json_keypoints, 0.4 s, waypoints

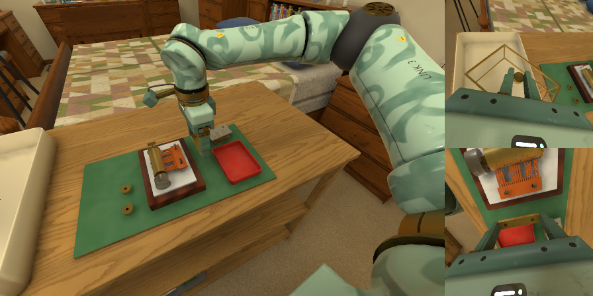R 528 -166 908, 0 0 -100, 100 -9 0, 83. L 608 324 994, 74 -36 -57, -44 -90 0, 21. Base. Head -31 45. Camera 204 -43 1226, 60 -36 -71, -52 -86 0
{"right": {"points": [528.3, -166.4, 1027.7, 476.8, -161.4, 907.8, 579.6, -171.1, 907.6]}, "left": {"points": [519.6, 367.5, 1062.4, 598.8, 305.5, 993.8, 616.9, 342.2, 993.9]}, "base": [0.0, 0.0, 0.000], "head": [-0.543, 0.787]}

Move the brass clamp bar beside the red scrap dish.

{"right": {"points": [523.9, -177.5, 975.4, 476.5, -173.2, 855.5, 570.6, -182.2, 855.3]}, "left": {"points": [519.5, 368.1, 1062.6, 603.4, 315.5, 994.2, 612.3, 333.5, 994.2]}, "base": [0.2, 0.0, 0.000]}
